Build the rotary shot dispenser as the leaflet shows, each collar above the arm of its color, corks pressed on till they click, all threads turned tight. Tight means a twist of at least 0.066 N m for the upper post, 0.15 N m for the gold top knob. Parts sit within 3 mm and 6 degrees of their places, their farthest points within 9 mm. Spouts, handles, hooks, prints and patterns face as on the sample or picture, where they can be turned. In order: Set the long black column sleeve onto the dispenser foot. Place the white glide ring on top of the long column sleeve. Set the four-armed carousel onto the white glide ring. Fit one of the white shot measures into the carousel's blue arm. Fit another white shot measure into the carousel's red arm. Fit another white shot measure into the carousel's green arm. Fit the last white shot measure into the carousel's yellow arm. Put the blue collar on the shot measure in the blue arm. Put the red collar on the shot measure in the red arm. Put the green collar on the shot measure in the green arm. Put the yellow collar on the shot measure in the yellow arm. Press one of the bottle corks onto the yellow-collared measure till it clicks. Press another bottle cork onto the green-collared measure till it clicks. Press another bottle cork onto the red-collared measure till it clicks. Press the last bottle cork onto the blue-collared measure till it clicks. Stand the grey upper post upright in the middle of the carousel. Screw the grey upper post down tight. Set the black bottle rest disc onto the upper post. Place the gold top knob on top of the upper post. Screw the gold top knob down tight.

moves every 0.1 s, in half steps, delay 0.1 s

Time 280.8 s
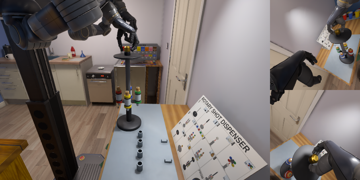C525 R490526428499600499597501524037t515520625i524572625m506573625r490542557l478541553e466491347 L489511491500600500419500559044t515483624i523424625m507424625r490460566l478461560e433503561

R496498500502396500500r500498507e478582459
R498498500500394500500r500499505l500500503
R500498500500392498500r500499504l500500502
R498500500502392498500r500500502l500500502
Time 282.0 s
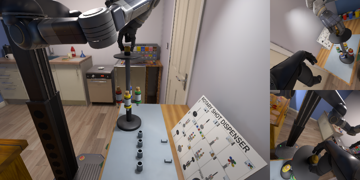C525 R490526428499600500414500551039t515520625i524574625m506574625r490540566l478539560e474503359 L489511491500600500419500559044t515483624i523424625m507424625r490460566l478461560e433503561

R498500496500498498500
hold
R496500496500500500500t500506500i500495500m500495500
Rt500513500i500488500m500488500
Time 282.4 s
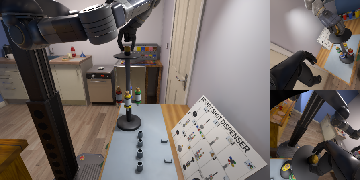C525 R490525428500600500412500548039t515520625i524574625m506574625r490540566l478539560e474500361 L489511491500600500419500559044t515483624i523424625m507424625r490460566l478461560e433503561

Re498488498
R498500500500502500500t500504499i500498500m500498500
Rt501507497i499501499m500499498r500500498l501500498e496484496
R498500498500504500500t501511496i499499498m500497497r500500497
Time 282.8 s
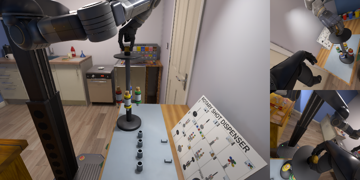C525 R490526428500600500413500549025t515526625i524565626m506567626r490540566l478539560e474499360 L489511491500600500419500559044t515483624i523424625m507424625r490460566l478461560e433503561

R498498498500510500500t500507498i499499499m500498499l501501497
R496498498500532500500t500507499i500497500m500496499r500500497
R496498500500558498500t500506499r500500497l501500498
R496498498500580498500l500500498
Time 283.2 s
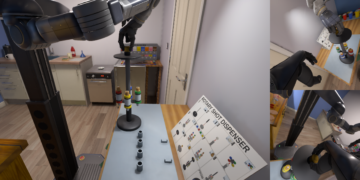C525 R491526428500600499423500564024t515528624i524566625m506567625r490540562l479540556e472498357 L489511491500600500419500559044t515483624i523424625m507424625r490460566l478461560e433503561

R496498498502596500500r500500497l500500498
R498498498502602500500e441484419
R498498498500602500500t500508498r500501497l500501498
R498500498500598500500t501509498i499497499m500495498l500501498e447466451
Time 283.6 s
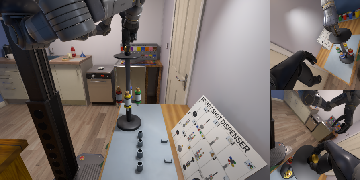C525 R490526428500600500483500599024t515528624i524566625m506568625r490540559l479540554e463497341 L489511491500600500419500559044t515483624i523424625m507424625r490460566l478461560e433503561

R498500498500596500500t501510498i499496499m500494498r500501498l500501498e464486468
R498500498500594500500l500501498e487506487
R498500498500594500500r499501499e504508502
R500500498500596500500e519496519
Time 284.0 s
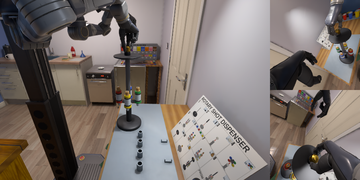C525 R490526428500600500552501585023t515528624i524566625m507568625r490541557l478542552e455493333 L489511491500600500419500559044t515483624i523424625m507424625r490460566l478461560e433503561

R500500498500598500500e532482540
R498500498500600500500r500501499e548482561
R498500498498602500500
R500500496498604500500e545452590
